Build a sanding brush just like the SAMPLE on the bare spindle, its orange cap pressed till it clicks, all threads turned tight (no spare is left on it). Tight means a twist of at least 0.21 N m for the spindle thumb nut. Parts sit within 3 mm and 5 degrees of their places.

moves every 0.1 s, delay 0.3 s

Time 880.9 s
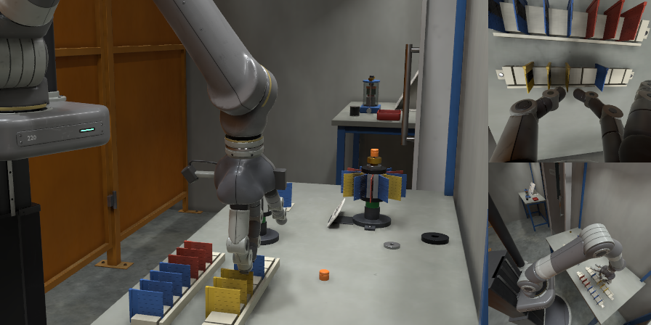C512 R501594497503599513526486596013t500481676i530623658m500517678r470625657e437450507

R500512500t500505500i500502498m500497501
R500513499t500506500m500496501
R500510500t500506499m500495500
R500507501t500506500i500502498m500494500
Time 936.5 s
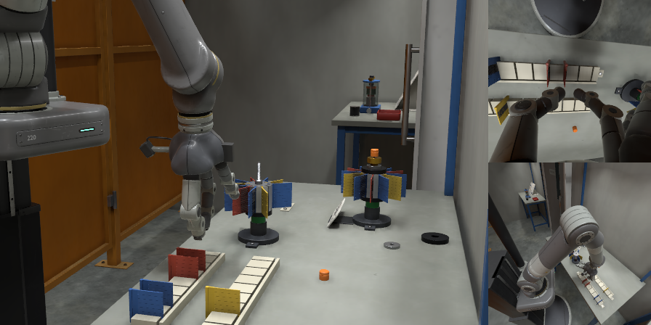C512 R480590524504599513524486596014t500480676i530624657m500518678r470622659e427436519

hold
R500500500500500500500
R500503499
R500508499
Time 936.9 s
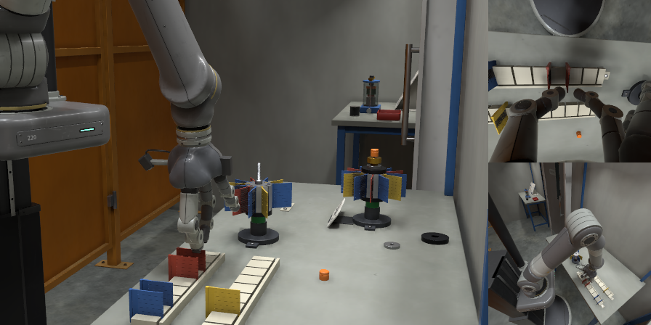C512 R479594523504599512525487596014t500480676i530624657m500518678r470622659e429438518

R500512500t500506500m500495500r500502498
R500512501
R500509500t500506500m500495500
R500505500t500506500m500495500
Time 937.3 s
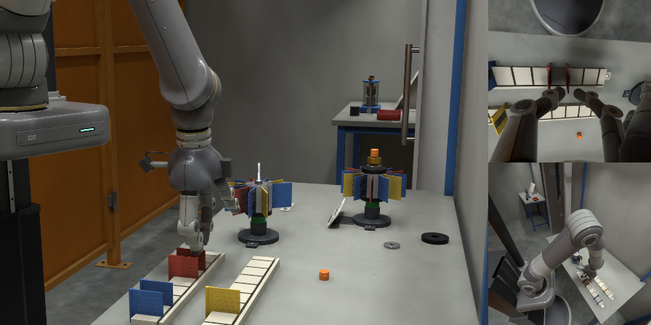C512 R479595523504599512525487596014t500480676i530624657m500518678r470622659e431439517

R500502500t500506500m500495500
R500501500m500495500
Rt500506497i500498501m500491496r500502498
Rt500512494i500493506m500480490r500499501
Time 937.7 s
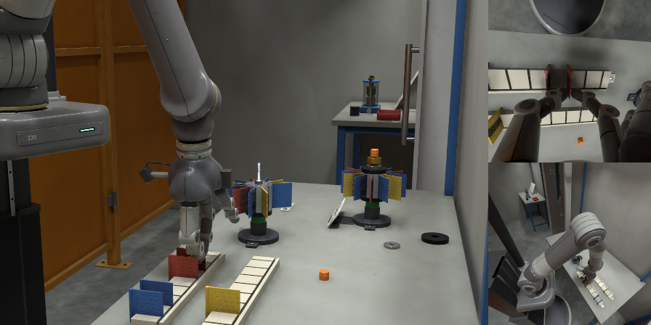C512 R479600523504599513525487596002t500486676i530624657m500512678r470621660e434442516

Rt500518490i500492506m500471483r500495504
R500497500i500492506m500472484r500493506
R500491500t500518491i500492506m500471485r500492506
R500482500i500492505r500493505
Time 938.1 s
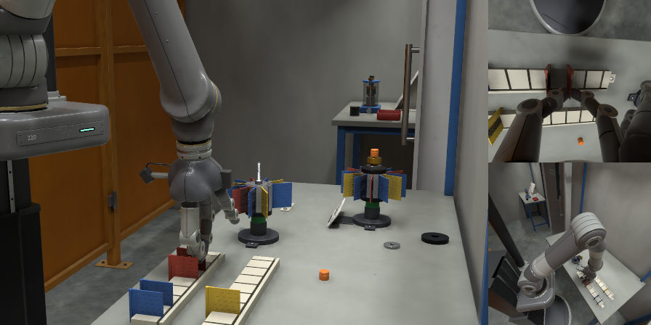C512 R479600523504599512525487596000t500489676i530622659m500510678r470620661e434442516

R499474501i500492505r500495503
R503467504i500492505m500471484
R509462511i500493504r500501499
R517463520i500493504
